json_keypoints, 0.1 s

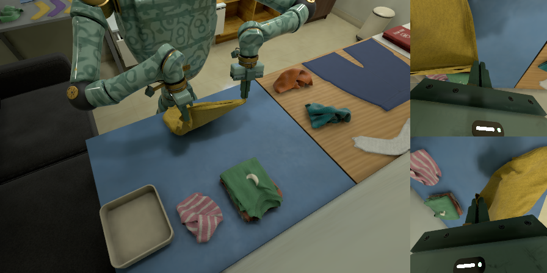R 406 -105 189, 23 8 -97, -97 2 -23, 3. L 403 147 187, 28 -9 -96, 27 96 -1, 2. Base. Camera 843 -261 746, -49 27 -83, 45 89 2
{"right": {"points": [378.7, -114.8, 305.6, 417.6, -105.2, 191.9, 395.2, -104.7, 186.6]}, "left": {"points": [369.3, 157.2, 301.7, 405.8, 157.5, 186.9, 400.0, 136.3, 187.1]}, "base": [0.0, 0.0, 0.000]}

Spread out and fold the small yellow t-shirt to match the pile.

{"right": {"points": [385.0, -114.2, 300.6, 424.3, -104.6, 186.9, 399.8, -104.0, 181.3]}, "left": {"points": [375.9, 157.8, 296.5, 412.7, 159.1, 181.7, 406.4, 136.2, 181.9]}, "base": [0.1, 0.0, 0.000]}
